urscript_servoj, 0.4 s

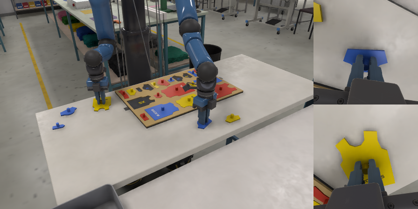R joints 18 -14 119 0 -105 -1, 329 -298 20, 0 0 -100, -29 -96 0, 13. L joints -12 43 40 0 -83 36, 650 93 19, 0 0 -100, 41 -91 0, 13. Torso joints 746. Base. Camera 1391 -328 630, -81 24 -53, 31 95 -4
servoj([0.3228, -0.2518, 2.0765, 0.0021, -1.8256, -0.0261]) # right
rq_move(220) # right
servoj([-0.2110, 0.7432, 0.7055, 0.0021, -1.4489, 0.6314]) # left
rq_move(221) # left
set_torso([0.746])
set_base([0.000, 0.000, 0.0000])

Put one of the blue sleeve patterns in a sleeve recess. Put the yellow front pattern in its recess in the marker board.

servoj([0.3210, -0.2445, 2.1248, 0.0021, -1.8808, -0.0242]) # right
rq_move(255) # right
servoj([-0.2113, 0.7197, 0.8045, 0.0022, -1.5237, 0.6319]) # left
rq_move(255) # left
set_base([0.000, 0.000, 0.0004])
